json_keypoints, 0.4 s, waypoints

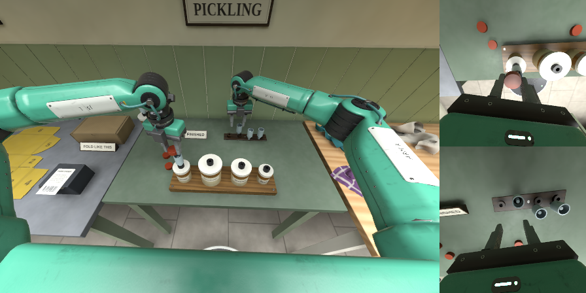R 709 -65 121, 0 0 -100, 7 -100 0, 46. L 459 176 207, -1 0 -100, -23 -97 0, 36. Base. Camera 135 3 589, 67 2 -75, 3 -100 0
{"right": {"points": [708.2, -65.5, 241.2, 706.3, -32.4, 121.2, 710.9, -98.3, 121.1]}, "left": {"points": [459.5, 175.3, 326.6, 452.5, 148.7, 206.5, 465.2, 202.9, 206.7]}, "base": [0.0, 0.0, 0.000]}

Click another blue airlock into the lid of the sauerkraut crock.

{"right": {"points": [751.2, -83.0, 224.0, 748.7, -50.9, 103.8, 756.3, -116.5, 104.3]}, "left": {"points": [457.0, 165.5, 321.6, 450.8, 141.1, 201.7, 462.1, 189.5, 201.5]}, "base": [0.1, 0.0, 0.000]}
